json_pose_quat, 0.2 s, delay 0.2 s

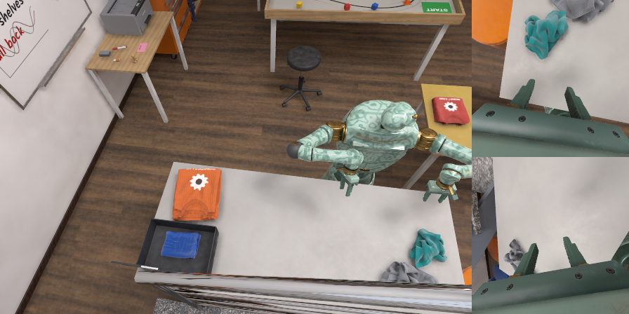R 443 -170 274, 43 0 -90, -82 -41 -39, 50. L 433 256 271, 21 1 -98, 1 -100 0, 60. Base. Camera 1205 -481 1766, -51 -17 -85, -18 98 -9
{"right": {"position": [0.443, -0.170, 0.274], "rotation": [0.118, -0.820, 0.529, -0.186], "gripper": 0.050}, "left": {"position": [0.433, 0.256, 0.271], "rotation": [0.002, -0.994, -0.007, -0.105], "gripper": 0.060}, "base": [0.000, 0.000, 0.000]}

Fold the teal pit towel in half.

{"right": {"position": [0.442, -0.171, 0.274], "rotation": [0.118, -0.820, 0.529, -0.185]}, "left": {"position": [0.433, 0.255, 0.272], "rotation": [0.003, -0.994, -0.007, -0.106]}, "base": [0.006, 0.021, -0.016]}
